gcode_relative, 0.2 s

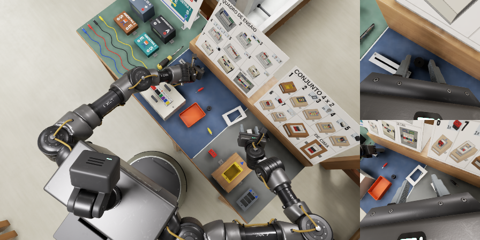R 563 -285 1059, 64 30 -71, 42 -91 0, 58. L 760 109 888, 65 4 -76, 7 -100 0, 46. Base. Camera 218 -131 2184, 17 12 -98, 55 -83 0

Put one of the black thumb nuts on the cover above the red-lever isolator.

T2 G91 G1 X0.7 Y0.8 Z-1.8 A0.1 B0.2 C0.0 S45.7
